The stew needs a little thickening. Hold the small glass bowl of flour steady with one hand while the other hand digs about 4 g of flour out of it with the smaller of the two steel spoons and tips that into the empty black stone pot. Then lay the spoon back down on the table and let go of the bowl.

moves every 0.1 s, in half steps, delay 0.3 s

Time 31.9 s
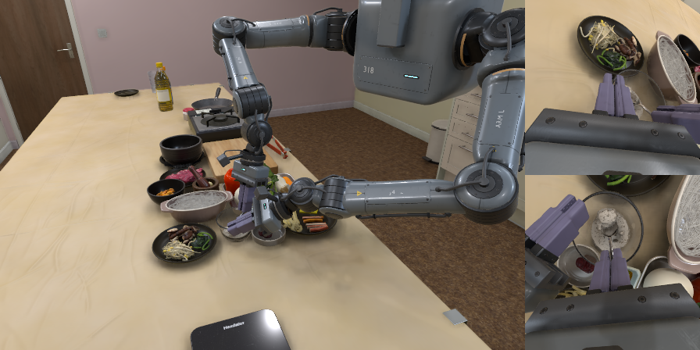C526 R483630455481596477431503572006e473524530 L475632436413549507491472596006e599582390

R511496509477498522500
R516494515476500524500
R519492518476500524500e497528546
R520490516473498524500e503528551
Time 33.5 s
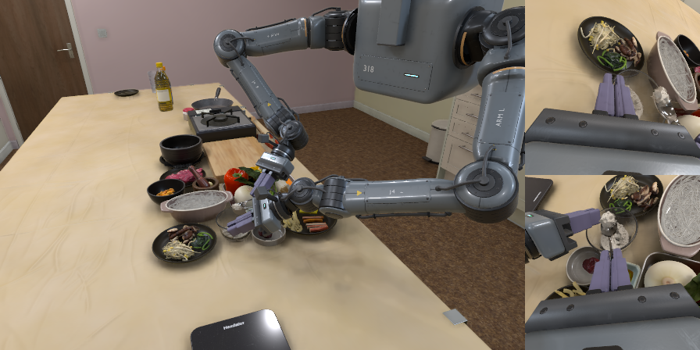C526 R490623462446561442429503570006e473534543 L475632436413549506491472596006e599582390

R501486518500504500500e501506521
R502470540500508500500e502522542
R500462551497512500500e508532547
R498460554497512500500e511542534
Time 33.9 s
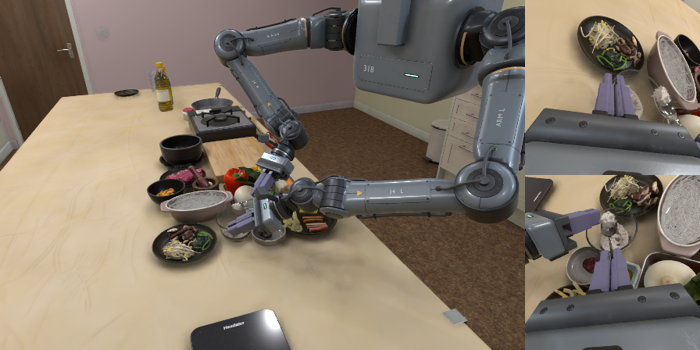C526 R490623463446561442429503570006e473534544 L475632436413549507491472596006e599582390

R489460558499514502500e511540532
R477462564500516500500e519538553
R462470564500516503500e524520598
R445478559500514503500e533478631
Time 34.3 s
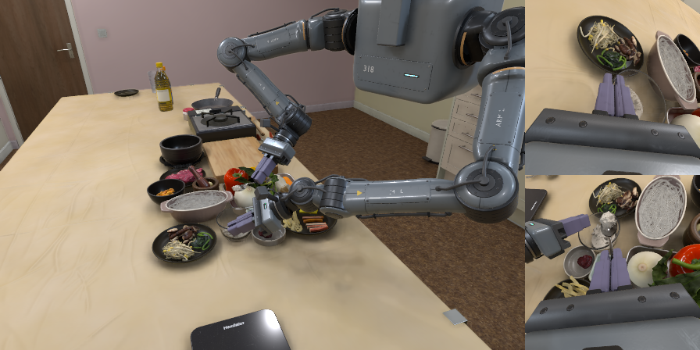C526 R491615474442561447435504576006e474540554 L475632436413549507491472596006e599582390

R442486551500512500500e539452636
R445494540498510499500e548456620
R448500536500510497500e548466594
R443500539501510498500e547472576
